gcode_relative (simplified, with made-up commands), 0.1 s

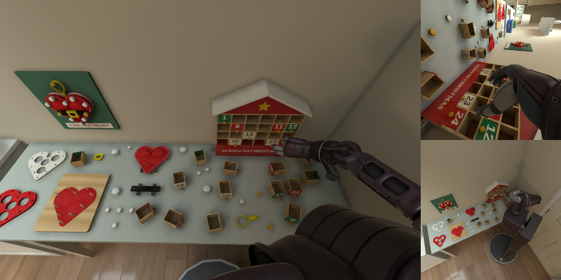R 358 -451 972, 66 -32 -68, 43 90 -1, 60, tips 13 3 105, 20 75 105, 5 75 105, -9 34 55, -18 33 50. Base. Head -26 52. Camera 116 -36 1521, 56 -27 -78, -44 -90 0

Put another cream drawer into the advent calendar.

G91 G1 X0.8 Y21.3 Z-5.9 A0.4 B0.9 C0.3 S59.7
